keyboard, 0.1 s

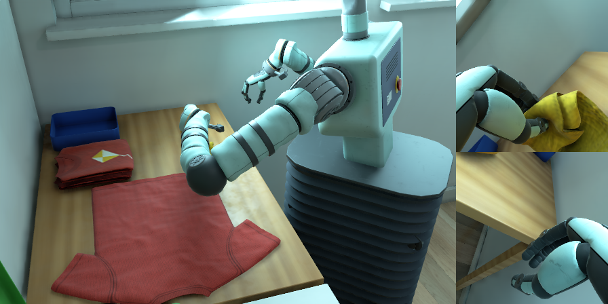R 91 691 1441, 0 100 0, -99 0 14, 19, tips 13 24 105, 18 56 105, 4 55 105. L -117 691 1267, -11 85 51, 19 52 -83, 5, tips 12 -30 104, 18 -48 105, 3 -48 105. Base. Camera 1536, 0 53 85, 100 0 0

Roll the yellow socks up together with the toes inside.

R> x1 L> d2 f1 s3 i2 q1 j1 x5
